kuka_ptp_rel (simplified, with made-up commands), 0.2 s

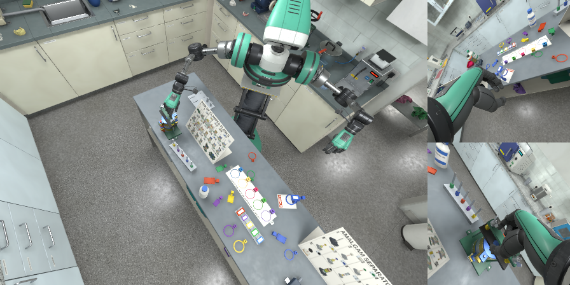R joints -19 65 30 111 54 -64 19, 451 -493 199, 10 -7 -99, 98 -17 11, 27, tips 15 17 124, 15 75 125, 6 44 74, -10 40 66, -21 39 60. L joints 31 72 -1 103 84 -84 -7, 468 401 321, 0 0 -100, -92 39 0, 18, tips 15 -31 124, 23 -64 125, 6 -63 125, -10 -40 66, -22 -39 59. Torso joints 336. Base. Camera 1100 -163 1214, -46 -3 -88, -27 96 10

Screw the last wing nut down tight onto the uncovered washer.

R: PTP_REL {A1 0.14, A2 0.20, A3 0.20, A4 0.05, A5 0.25, A6 -0.32, A7 0.02}
R: GRIP(25.6)
R: SET_index({index_x 0.5, index_y 1.0, index_z 0.7})
